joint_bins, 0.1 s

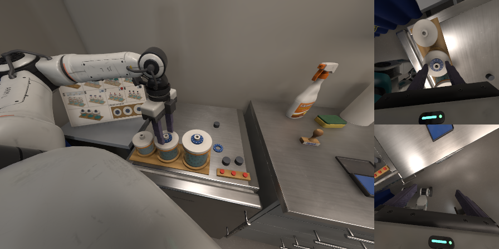R joints -22 132 34 107 -51 84 -138, 400 -300 245, 0 0 -100, -11 -99 0, 128. L joints 122 78 -112 128 -79 94 -25, 333 329 128, 0 0 -100, 96 28 0, 57. Torso joints 353. Base. Head 40 42. Camera 134 54 479, 57 48 -67, 64 -76 0

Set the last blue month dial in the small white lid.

128 128 128 128 128 128 128 255 133 115 128 120 135 127 134 121 128 128 128 128 128 128
